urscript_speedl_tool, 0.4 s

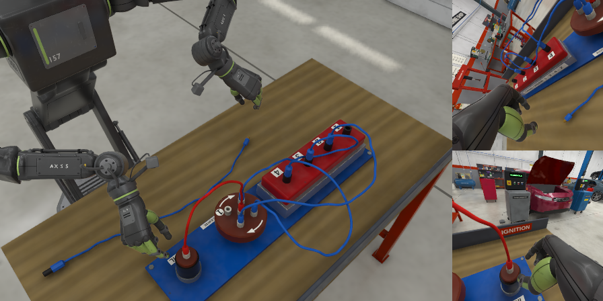R -136 852 448, 55 83 -8, -1 -9 -100, 20, tips 15 22 124, 15 71 125, 6 43 72, -10 40 63, -22 39 57. L 71 814 892, 17 93 33, -87 -1 49, 16, tips 15 -25 124, 15 -69 125, 6 -43 74, -10 -41 66, -22 -40 59. Base. Camera 1004, 0 76 66, 100 0 0

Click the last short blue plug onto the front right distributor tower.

speedl(in_tool([-0.160, -0.008, -0.080, 0.02, -0.61, -0.40]), a=5) # right
rq_move(205) # right
set_thumb([0.000, 0.002, 0.000]) # right
set_index([0.000, 0.000, 0.000]) # right
set_middle([0.000, -0.001, 0.003]) # right
set_ring([0.000, 0.000, 0.004]) # right
set_little([0.002, -0.001, 0.002]) # right
speedl(in_tool([0.031, 0.003, 0.072, 0.02, -0.20, 0.03]), a=5) # left
rq_move(213) # left
set_thumb([0.000, 0.000, 0.000]) # left
set_index([0.000, 0.000, 0.000]) # left
set_middle([0.000, 0.000, 0.000]) # left
set_ring([0.000, 0.000, 0.000]) # left
set_little([0.000, 0.000, 0.000]) # left
set_base([0.000, 0.000, 0.000])
